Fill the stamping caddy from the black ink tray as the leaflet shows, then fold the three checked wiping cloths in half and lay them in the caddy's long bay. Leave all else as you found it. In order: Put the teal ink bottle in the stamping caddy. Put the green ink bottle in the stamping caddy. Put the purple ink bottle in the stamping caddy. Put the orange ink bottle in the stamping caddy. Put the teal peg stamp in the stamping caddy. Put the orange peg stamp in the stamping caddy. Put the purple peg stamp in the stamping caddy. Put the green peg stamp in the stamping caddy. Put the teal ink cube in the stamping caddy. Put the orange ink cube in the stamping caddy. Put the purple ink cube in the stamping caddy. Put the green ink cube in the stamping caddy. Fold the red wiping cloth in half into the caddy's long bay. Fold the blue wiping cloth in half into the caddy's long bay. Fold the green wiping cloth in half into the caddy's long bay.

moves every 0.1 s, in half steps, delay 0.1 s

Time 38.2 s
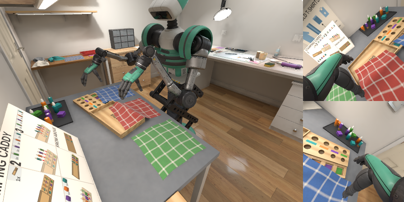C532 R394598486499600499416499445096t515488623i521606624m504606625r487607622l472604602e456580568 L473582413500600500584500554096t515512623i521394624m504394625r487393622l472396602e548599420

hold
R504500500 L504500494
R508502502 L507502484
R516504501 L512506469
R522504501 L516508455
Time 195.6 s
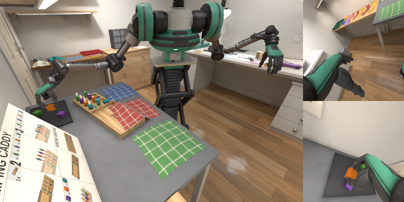C532 R368595409499600499402499481029t515524624i523569625m506568626r490542557l478542551e442564483 L673569455500600500518500598096t515512623i521394624m504394625r487393622l472396602e631561530

R556500563502540498500
R556502563500540498500
R556502563500540500500
R556500563502540500500
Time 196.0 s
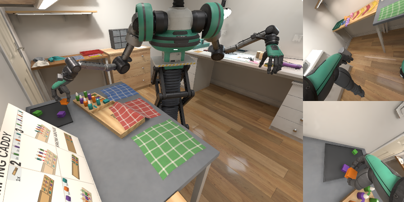C532 R378595420499600499400499505029t515524624i523569625m506568626r490542556l478542551e449569488 L673569454500600500518500598096t515512623i521394624m504394625r487393622l472396602e631561530

R556500561502540498500e539514524
R556502561502540498500
R556502563502540498500
R556502563502540500500
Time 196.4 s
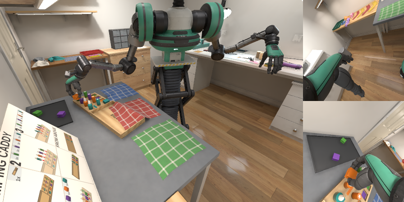C532 R391595435499600499407500536029t515524624i523569625m506568626r490542556l478542551e461573494 L673569454500600500518500598096t515512623i521394624m504394625r487393622l472396602e631561530

R556500561502540500500
R556500561500540500500
R558506565500534498500e552506529
R562516571502522498500e557496553
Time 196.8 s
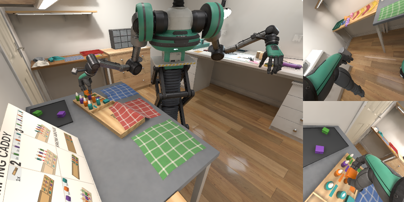C532 R403595448499600499420500560029t515524624i523569625m506568626r490542556l478542551e472575499 L673569454500600500518500598096t515512623i521394624m504394625r487393622l472396602e631561530

R556530565e548482573
R545544552502504500500e528470579
R528554532e508468566
R513556517e492476544
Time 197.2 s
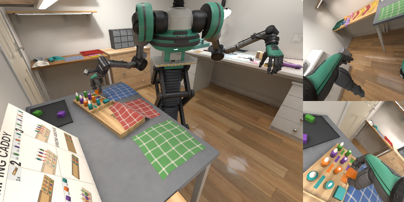C532 R412602458499600500423499563029t515524624i523569625m506568626r490542556l478542551e479572511 L674569455500600500518500598096t515512623i521394624m504394625r487393622l472396602e631561530

R504548506e485484527
R500536500e485490515
R500524498e487490511
R500520500e488492509
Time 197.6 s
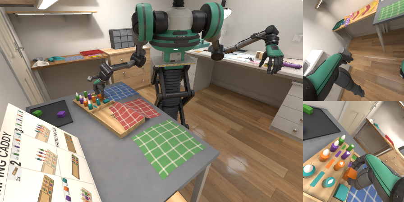C532 R413611459499600500423499563029t515524624i523569625m506568626r490542556l478542551e477568517 L673569454500600500518500598096t515512623i521394624m504394625r487393622l472396602e631561530

R500512500e490494507
R500506500
hold
hold
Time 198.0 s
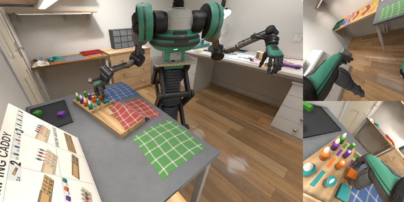C532 R413614459499600500423500563029t515524624i523569625m506568626r490542556l478542551e475567519 L673569454500600500518500598096t515512623i521394624m504394625r487393622l472396602e631561530

hold
R500500500e494496506
R500502500e486492509
R500502500500498502500e485490511
Re487490511
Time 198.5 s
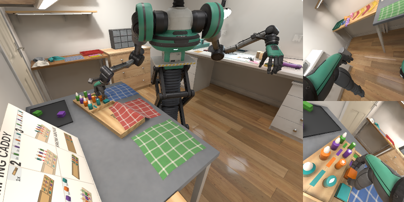C532 R413614459499600500423500563029t515524624i523569625m506568626r490542556l478542551e473566519 L673569455500600500518500598096t515512623i521394624m504394625r487393622l472396602e631561530

R502500500
R502500500
hold
hold
R500502498e490496503
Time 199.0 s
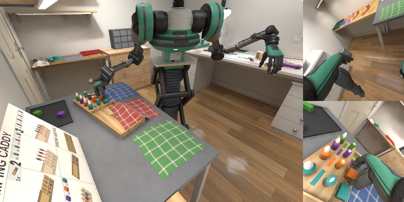C532 R413614459499600500422499563029t515524624i523569625m506568626r490542556l478542551e472565521 L673569455500600500518500598096t515512623i521394624m504394625r487393622l472396602e631561530

Re484492505
R498504500e482490507
R498504500e482490507
R500504500e482490507
